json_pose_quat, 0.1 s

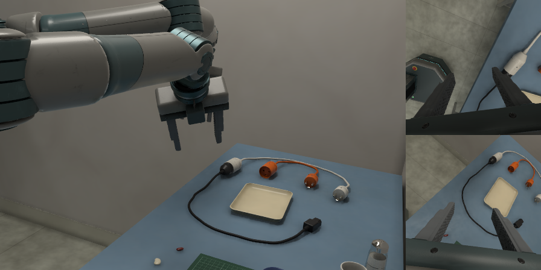R 560 296 1044, -11 63 -77, 87 43 23, 76. L 388 740 965, 1 -18 -98, 89 45 -7, 76. Camera 857 -525 1330, -31 90 -30, 93 35 7
{"right": {"position": [0.560, 0.296, 1.044], "rotation": [0.219, -0.463, -0.817, -0.263], "gripper": 0.076}, "left": {"position": [0.388, 0.740, 0.965], "rotation": [0.054, 0.522, 0.848, -0.074], "gripper": 0.076}}

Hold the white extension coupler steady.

{"right": {"position": [0.555, 0.338, 1.039], "rotation": [0.253, -0.537, -0.743, -0.310]}, "left": {"position": [0.445, 0.748, 0.948], "rotation": [0.064, 0.604, 0.790, -0.079]}}
